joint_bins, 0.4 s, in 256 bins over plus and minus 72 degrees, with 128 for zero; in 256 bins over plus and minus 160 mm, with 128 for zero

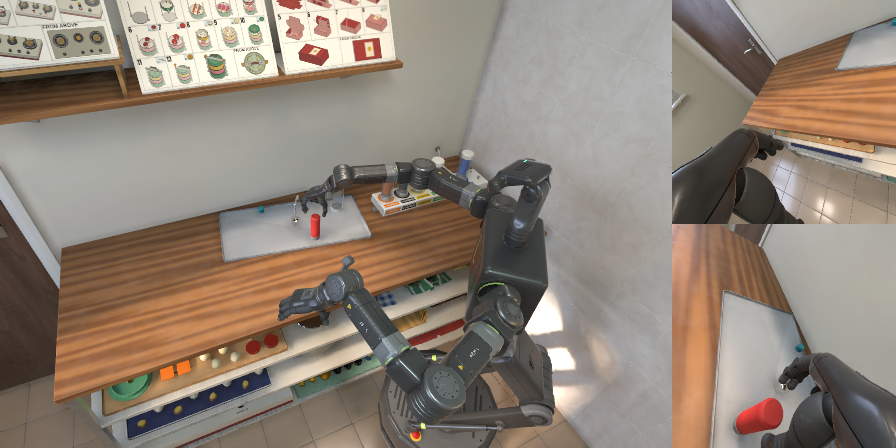R joints 88 31 -85 60 65 -59 36, 692 -231 971, 0 0 -100, 100 -2 0, 63, tips 15 8 125, 24 85 125, 6 86 125, -10 40 66, -22 39 59. L joints 118 66 -100 103 81 -71 38, 511 340 1109, 0 0 -100, -100 0 0, 96, tips 15 12 123, 21 -106 124, 4 -106 125, -13 -107 122, -28 -104 102. Torso joints 302. Base. Camera 267 958 2064, 20 -71 -68, -95 -31 4

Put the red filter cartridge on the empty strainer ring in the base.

128 128 128 127 128 128 127 161 128 130 128 128 126 128 128 126 128 128 128 128 128 128 128 128 128 128 128 128 128 128 255 128 128 128 128 128 128 128 128 128 128 128 128 128 128 128 128 128 128 128
